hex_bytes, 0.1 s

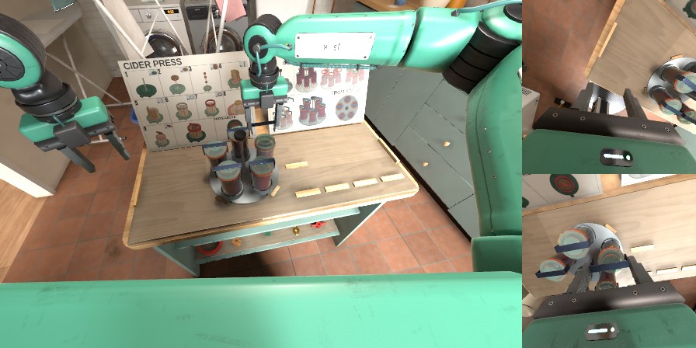R 7 358 453, 0 100 0, 98 0 20, 71. L -327 311 271, 0 100 0, 85 0 52, 57. Camera 540, 0 80 60, 100 0 0

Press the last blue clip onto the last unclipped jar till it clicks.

8008008008008008009638008008008008008007A4
